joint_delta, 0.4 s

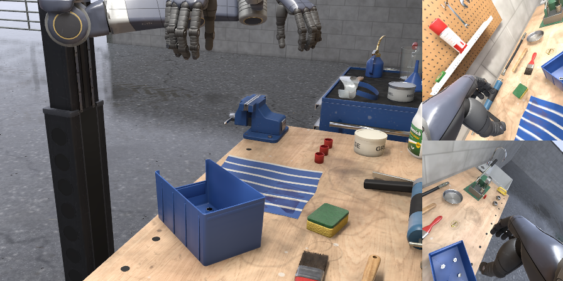R joints -36 98 57 81 67 94 -147, 494 -325 431, 4 4 -100, 5 -100 -3, 64, tips 15 8 124, 21 85 126, 4 88 125, -12 88 122, -28 90 109. L joints 20 93 -62 78 72 -80 20, 580 13 396, 6 -4 -100, -82 57 -7, 64, tips 15 -8 124, 21 -85 126, 4 -87 125, -12 -88 122, -27 -93 108. Torso joints 704. Camera 873 -1103 571, -39 85 -35, 91 42 0

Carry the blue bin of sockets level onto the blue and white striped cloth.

R502452533544528494562483t500506500i500491500m500491500r500491500l500492500 L468452473509517567354483t500494500i500510500m500509500r500510500l500512501 T497
